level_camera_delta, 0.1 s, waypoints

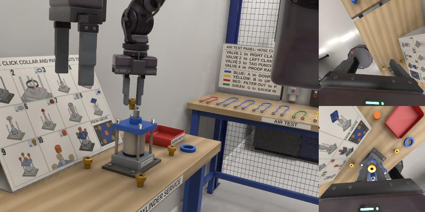R -58 191 914, 0 100 0, 95 0 32, 23. L -128 72 530, 0 100 0, -52 0 86, 110. Base. Camera 358, 2 21 98, 100 -8 0

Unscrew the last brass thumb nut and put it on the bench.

R500494516500536500477 L501500500500500500500 B500500500
